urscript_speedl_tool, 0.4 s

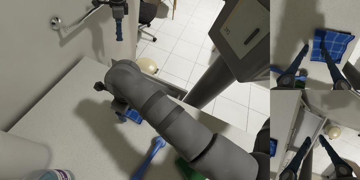R -58 467 606, 0 100 0, -13 0 99, 32. L -7 533 212, 3 100 4, 48 -5 88, 49. Camera 1471, 4 86 51, 100 -5 0

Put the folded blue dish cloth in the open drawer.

speedl(in_tool([0.000, 0.000, 0.000, 0.00, 0.00, 0.00]), a=5) # right
rq_move(190) # right
speedl(in_tool([0.001, -0.003, 0.033, 0.00, 0.00, 0.00]), a=5) # left
rq_move(180) # left
